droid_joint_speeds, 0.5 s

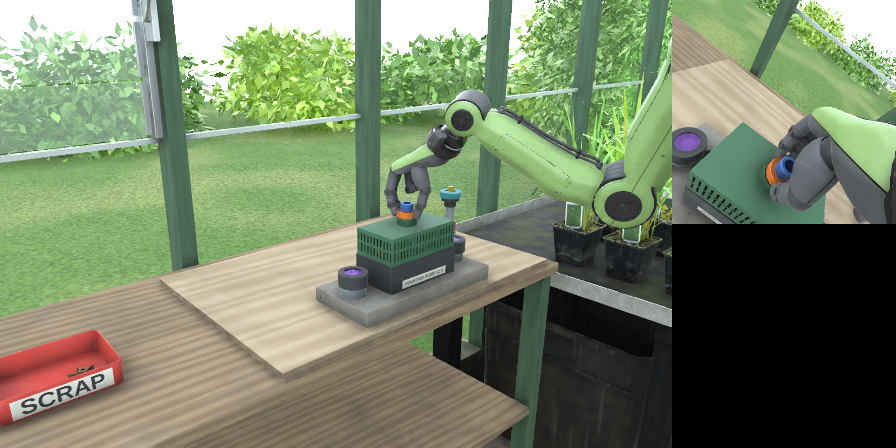R joints 12 12 110 -85 23, 532 -245 177, 4 3 -100, 93 -36 3, 28, tips 13 25 124, 25 67 125, 5 69 124, -10 43 56. Torso joints 840. Base. Camera 224 755 486, 40 -87 -31, -91 -41 -2

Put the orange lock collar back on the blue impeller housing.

[0.04, 0.01, 0.11, -0.14, 0.00, 0.86, -0.004, -0.016, 0.010, 0.001, 0.007, 0.004, 0.000, 0.007, 0.005, 0.000, 0.000, 0.000, 0.001, 0.000, 0.000, 0.002]
